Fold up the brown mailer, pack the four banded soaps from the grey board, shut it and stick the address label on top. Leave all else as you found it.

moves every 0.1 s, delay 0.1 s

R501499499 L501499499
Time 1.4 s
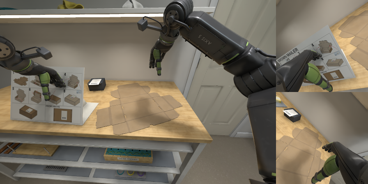C531 R521533361500600500484500599096t515488623i521606624m504606625r487607622l472604602e584523305 L407552339500600499517499401096t515512623i521394624m504394625r487393622l472396602e379547263 E491531

R501497499 L501497499
R501493499e500494500 L501493499e500494500
R501488499e500488500 L501487499e500488500
R501482499e500483500 L500481499e500483500
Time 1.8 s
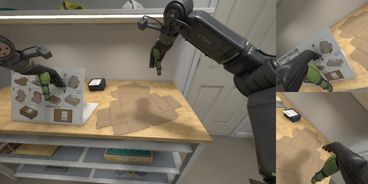C531 R521533361500600500484500599096t515488623i521606624m504606625r487607622l472604602e584524305 L407552339500600499517499401096t515512623i521394624m504394625r487393622l472396602e379548263 E491531

R501478499e499480500 L500477499e501480501
R500473498e497477500 L501473499e502477502
R501475498e498479500 L501475499e501478502
R501478499e499480501 L501478499e501480501
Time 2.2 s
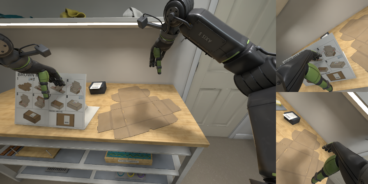C531 R521531361500600500484500599096t515488623i521606624m504606625r487607622l472604602e583523305 L407550339500600499517499401096t515512623i521394624m504394625r487393622l472396602e379548263 E491531

R501480500e500480501 L501479499e500480500
R501479499e500479500 L501479499e500479500
R501480499e500480500 L501480499e500481500
R501478499e499480500 L501479499e500481501
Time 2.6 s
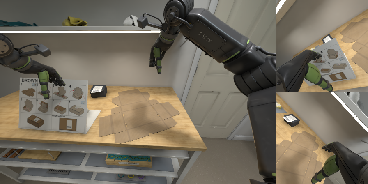C531 R521531361500600500484501599096t515488623i521606624m504606625r487607622l472604602e583523305 L407550339500600499517499401096t515512623i521394624m504394625r487393622l472396602e379547263 E491531

R501479499e500481501 L501479499e500480500
R501477498e500479501 L500477499e500478500
R501478498e500478500 L501477499e500478500
R501478499e500479500 L501478499e500479501
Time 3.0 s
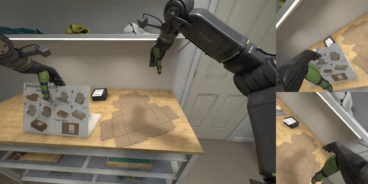C531 R521531361500600500484500599096t515488623i521606624m504606625r487607622l472604602e583524305 L407550339500600499517499401096t515512623i521394624m504394625r487393622l472396602e379548263 E491531

R501478499e499480501 L501478498e500480501
R501478499e499479501 L501477498e500479501
R501478499e500479500 L501477499e500479500
R501478499e500479500 L501478499e500479500
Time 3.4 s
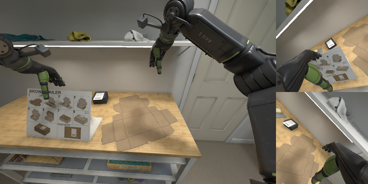C531 R521532361500600500484501599096t515488623i521606624m504606625r487607622l472604602e583524305 L407550339500600499517499401096t515512623i521394624m504394625r487393622l472396602e379548263 E491531

R501479498e500480501 L501480499e500480500
R501483498e502482501 L501483499e499482499
R501489499e501488501 L500488499e499487499
R501495499e500495501
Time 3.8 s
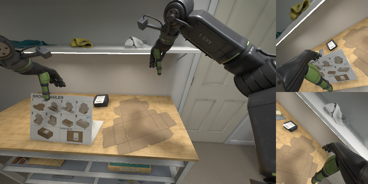C531 R521533361500600500484500599096t515488623i521606624m504606625r487607622l472604602e584524304 L407552339500600499517499401096t515512623i521394624m504394625r487393622l472396602e379548262 E491531

L501498498
hold
hold
hold
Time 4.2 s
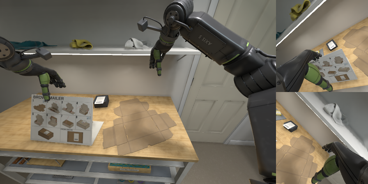C531 R521533361500600500484500599096t515488623i521606624m504606625r487607622l472604602e584523305 L407552339500600499517499401096t515512623i521394624m504394625r487393622l472396602e379547262 E491531

hold
B502493492
B504479476
B507464460
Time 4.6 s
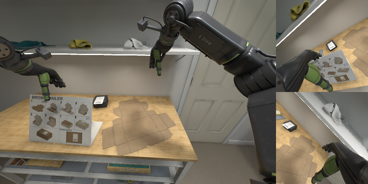C531 R521533361501600500484500599096t515488623i521606624m504606625r487607622l472604602e585523306 L407552339500600499517499401096t515512623i521394624m504394625r487393622l472396602e379547261 E491531

B508454450
B509452447
B508456451
B506467463
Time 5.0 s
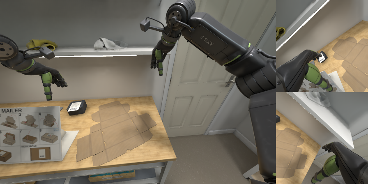C531 R523534361500600499485501599096t515488623i521606624m504606625r487607622l472604602e580524304 L408552339499600499517499401096t515512623i521394624m504394625r487393622l472396602e375547258 E491531

B503482481
hold
hold
hold
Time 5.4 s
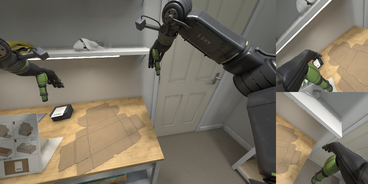C531 R520533360500600500484500599096t515488623i521606624m504606625r487607622l472604602e582523304 L405552338499600499517499401096t515512623i521394624m504394625r487393622l472396602e377548261 E491531

hold
hold
hold
hold
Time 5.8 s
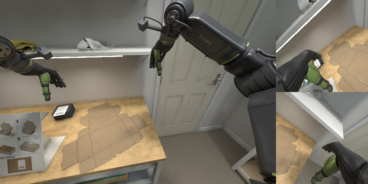C531 R522533361500600499484501599096t515488623i521606624m504606625r487607622l472604602e585523304 L407552339500600499517499401096t515512623i521394624m504394625r487393622l472396602e379547262 E491531

hold
hold
hold
E505510
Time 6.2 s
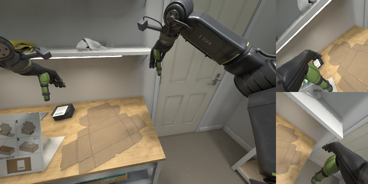C531 R521533361500600500484500599096t515488623i521606624m504606625r487607622l472604602e585523305 L407552339500600499517499401096t515512623i521394624m504394625r487393622l472396602e379547262 E491531

E518532
E531557
E537568
E530556
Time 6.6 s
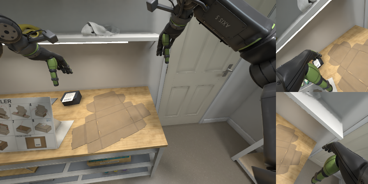C540 R532530360500600500492500600096t515488623i521606624m504606625r487607622l472604602e590520299 L416549347500600499509499400096t515512623i521394624m504394625r487393622l472396602e382544273 E495539

hold
hold
hold
hold
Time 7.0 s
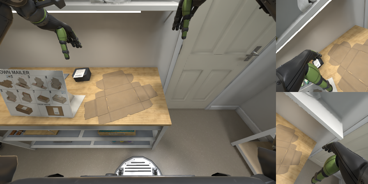C548 R542527359500600500500500600096t515488623i521606624m504606625r487607622l472604602e596517293 L426545355500600499501499400096t515512623i521394624m504394625r487393622l472396602e386541284 E500548

hold
hold
hold
Rm500498500
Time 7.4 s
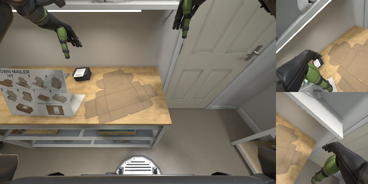C549 R543527359500600500500500600096t515488623i521606624m504606625r487607622l472604602e596517293 L426545355500600499501499400096t515512623i521394624m504394625r487393622l472396602e386541284 E500548

Ri498500500m500481499r500489501l500498501
Ri496500500m500456485r500458494l502476507
Ri495500500m502445462r502437467l506446496
Rm502460457r503450448l507439468
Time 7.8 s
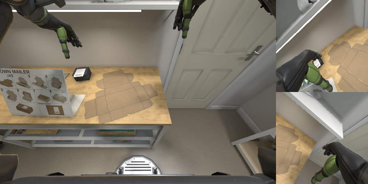C549 R543527359500600500500500600086t515488623i518605624m504571617r487576620l473588608e596517293 L426545355500600499501499400096t515512623i521394624m504394625r487393622l472396602e386541284 E500548

Ri498500500m502483470l505462455
Rm501496487l501489465
Rm500499494l500500486
Rm500500495r500501495l501500495
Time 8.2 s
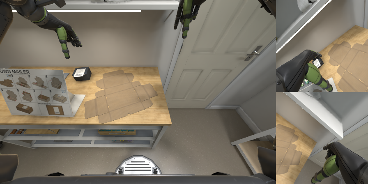C549 R543527359500600500500500600072t515488623i515605624m506544578r490539571l478538564e596517293 L426545355500600499501499400096t515512623i521394624m504394625r487393622l472396602e386541284 E500548

Rl501501497 Lm500502500
Rl500501497 Li498500500m500519499r500511501l500502501
Rl500501499 Li496500500m500544485r500542494l502524507
Li495500500m501555462r502563467l506554496
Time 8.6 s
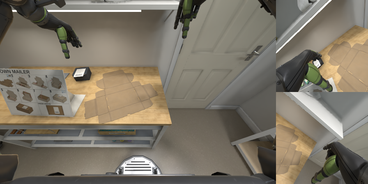C549 R543527359500600500500500600072t515488623i515606624m506544574r490540566l479539560e596517293 L426545355500600499501499400096t515512623i520394624m504407625r487401622l472398603e386541284 E500548

Lm502540457r503550448l507561468
Li498500500m502517470l505538455
Lm501504488l501511465
Lm500501494l500500486
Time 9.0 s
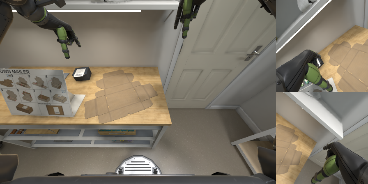C549 R543527359500600500500500600072t515488623i515606624m506544574r490540566l479539560e596517293 L426545355500600499501499400072t515512623i516395624m506456580r490460572l479463570e386541284 E500548

Rt500501500i500499500 Lt500499500i500501500m500500495r500499495l500499494
R500511496t500512501i500489501 L499511498499498500500t500488501i500511501
R497529493t500512501i500487501 L497531497498495500500t500486501i500513501
R496541491t500508501i500492501 L496545496498493499500t500491502i500508502m500500499l500499499
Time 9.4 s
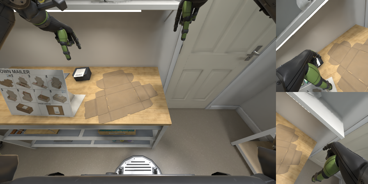C548 R542530358500600500500500600061t515495624i515598625m506544574r490540566l479539560e597517293 L425549355500600498503498400061t515505624i515402625m506456575r490459567l479462560e386541284 E500548

R495543490t500506500i500495500 L496548495498493499500t500479501i500521501m500500497r500500497l501499498
R495543490t500508501i500491501m500500499r500500499l500500499 L495547495498492499500t500492500i500509500m500500499r500500499l500500499
R495543490t500501500i500499500m500499500r500500499 L496547495498492500500t501481498i501519498m500500498r500500498l500500498
R495543490t499500500i500501500m500500501r499500500 L496547495497493500500t500509499i500490499m500500502r500500501l500500501e494513491
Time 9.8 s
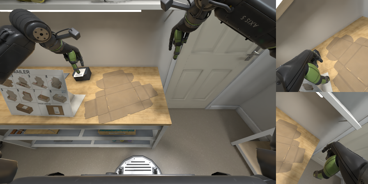C549 R540549354500600500500500600047t515504625i515588626m506544574r490540566l479539559e603526293 L423570354501600495514495401036t515488625i515419626m506456573r490459565l479461559e381550279 E500548

R495543490t500499500m500500501r500500501 L496547496497493499500
R495543490l500500501 L495547496498493499500i499487500
R496543490 L495547496498493500500
R496543490 L495547496498492500500
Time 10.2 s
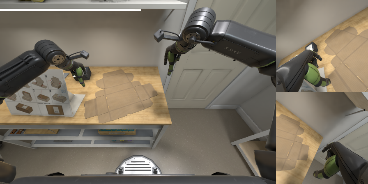C548 R538568351500600500500500600049t515503625i515590625m506543575r490540566l479539560e606534293 L421590352503600491525491403049t515496625i515410626m506456574r490459566l479461559e379556275 E500548

R495543490e504517501 L496547495498492499500
R495543490e501516502 L496547495498493499500
R495543490e501518502 L495546496498493500500
R497533492e499515502 L497535496498494500500
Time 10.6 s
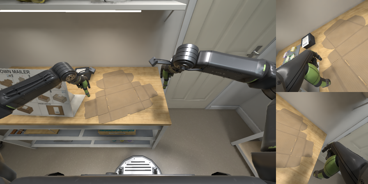C548 R535587347500600500500500600049t515503625i515590625m506543575r490540567l479539560e608542294 L419612350505599488535487407050t515497624i515409626m506456574r490459566l479461559e378563272 E500548

R499514496 L499514498
hold
hold
hold
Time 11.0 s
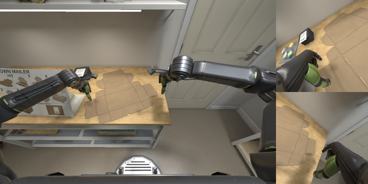C549 R534593346500600500500500600049t515503625i515590625m506543575r490540567l479539560e608546294 L418618350505599487539486409050t515497624i515409626m506456574r490459566l479461559e378566272 E500548

L501499499
R501498499
R502498499 L502498498
L502498498
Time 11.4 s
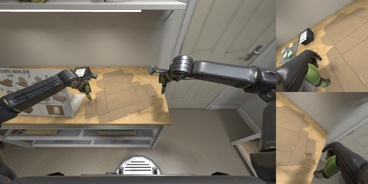C549 R535593346500600500500500600049t515503625i515590625m506543575r490540567l479539560e608546294 L418618350505599487539486409050t515497624i515409626m506456574r490459566l479461559e378566272 E500548

hold
hold
hold
R500500498499500501500
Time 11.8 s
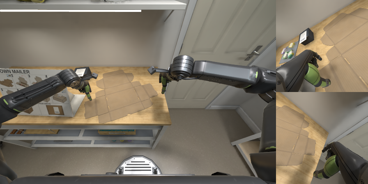C548 R535593346500600500500500600049t515503625i515590625m506543575r490540567l479539560e608546294 L419618350505599487539486409050t515497624i515409626m506456574r490459566l479461559e378566272 E500548

R498502496497501502500
R496504493496501503500
R494507491494501506500e500501500
R492510488491502508500e501498499
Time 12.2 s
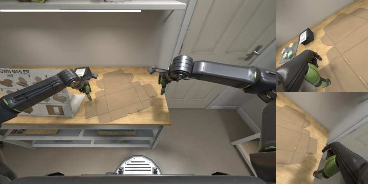C549 R533595344497600495501505600049t515503625i515590625m506543575r490540567l479539560e608547294 L419618350505599487539486409050t515497624i515409626m506456574r490459566l479461559e379566272 E500548

R489511485489503510500
R486512482487504512500e500502500
R484511480485505514500e500502500
R483511479483506515500e500503500
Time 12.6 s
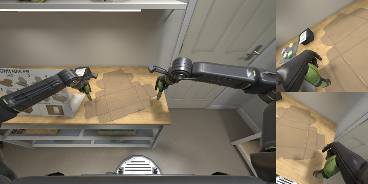C548 R527600337480596478504523597049t515503625i515590625m506543575r490540567l479539560e608547294 L419618350505599487539486409050t515497624i515409626m506456574r490459566l479461559e378566272 E500548

R480509477480508517500e500503500
R478506476478511519500e501503499
R476502477477514520500e501504499
R474497479475517521500e501504500 Le501501501
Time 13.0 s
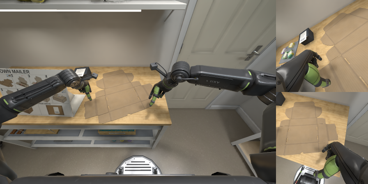C549 R517603326453577457507552585049t515503625i515590625m506543575r490540567l479539560e609547293 L419618350505599487539486409050t515497624i515409626m506456574r490459566l479461559e379565272 E500548

R471492483472520523500e500504500 Le501499501
R469487490470524524500e499504501 Le501500501
R469482498467528525500e499506502
R469477507464533526500e499507502
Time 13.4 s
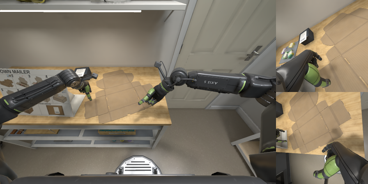C548 R502598320418535454506585553049t515503625i515590625m506543575r490540567l479539560e609550293 L419619350505599487539486409050t515497624i515409626m506456574r490459566l479461559e379566272 E500548

R471475519460538527500e497507503
R477475530456541527500e496507504
R485478540454543527500e494506505
R494486547453544526500
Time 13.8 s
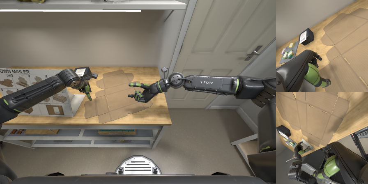C548 R490585332402483504483598496049t515503625i515590625m506543575r490540567l479539560e608551294 L419618350505599487539486409050t515497624i515409626m506456574r490459566l479461559e379566272 E500548

R503492552452544526500
R512500553451544527500
R521506553451545528500
R528512549453545528500
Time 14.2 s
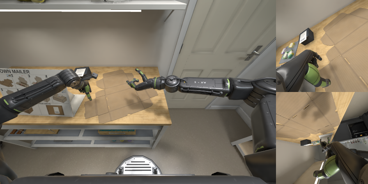C549 R493584358439482577433564462049t515503625i515590625m506543575r490540567l479539560e605554297 L419618350505599487539486409050t515497624i515409626m506456574r490459566l479461559e379566272 E500548

R532514542457543528500
R534515535461541527500
R533516527464539525500
R530515520466537524500e491500506
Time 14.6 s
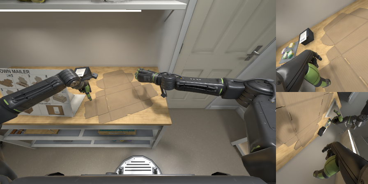C549 R509592376496527596401511492049t515503625i515590625m506543575r490540567l479539560e602557299 L419618350505599487539486409050t515497624i515409626m506456574r490459566l479461559e379566272 E500548

R527514512468535523500e491498506
R523512505471532521500e491498506
R519512499473530519500
R514510494474528518500
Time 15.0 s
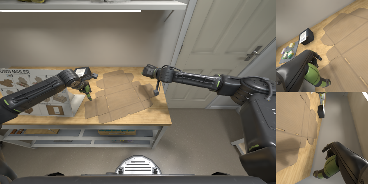C549 R521601380522570567410488542049t515503625i515590625m506543575r490540567l479539560e599557301 L419618349505599487539486409050t515497624i515409626m506456574r490459566l479461559e379566272 E500548

R510508490475525516500
R507507488477522514500
R504506486479520512500
R502504485480518511500
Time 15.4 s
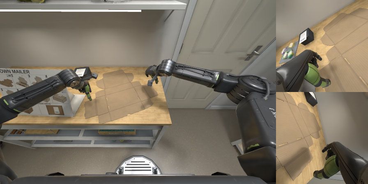C549 R524605375521594528435492575049t515503625i515590625m506543575r490540567l479539560e596557302 L419618349505599487539486409050t515497624i515409626m506456574r490459566l479461559e379566272 E500548

R501502485482516510500
R500501486484513508500e495498503
R499500487487511506500e495497503
R499499489490509505500e497497502
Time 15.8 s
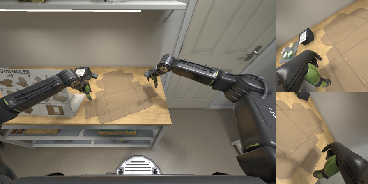C549 R524607368511599499454506588049t515503625i515590625m506543575r490540567l479539560e595557303 L419618349505599487539486409050t515497624i515409626m506456574r490459566l479461559e379566272 E500548

R499499491492506504500e498500501
R500498493494504502500
R500497496497502501500
R500499498
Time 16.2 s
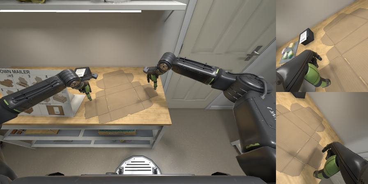C549 R523607365506599488461514591049t515503625i515590625m506543575r490540567l479539560e594557304 L419619349505599487539486409050t515497624i515409626m506456574r490459566l479461559e379566272 E500548

hold
hold
R500501502 L501499499
R495512517 L500505499
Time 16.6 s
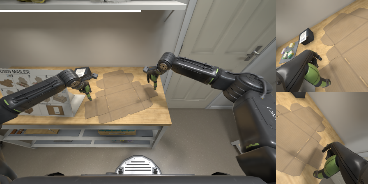C549 R523607365506599487461514591049t515503625i515590625m506543575r490540567l479539560e594557304 L419619349505599487539486409050t515497624i515409626m506456574r490459566l479461559e379566272 E500548

R489523533 L500513500
R485529542 L499517501
R484529543 L499517500
R486529537 L499516499
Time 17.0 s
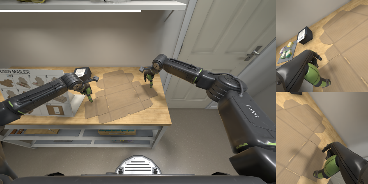C549 R518617379506599486461515591049t515503625i515590625m506543575r490540567l479539560e582561308 L418624350505599487539486409050t515497624i515409626m506456574r490459566l479461559e379568272 E500548

R489529530 L499515499
R494530518 L500515499
R498529508 L500514499
R501518502 L500509500
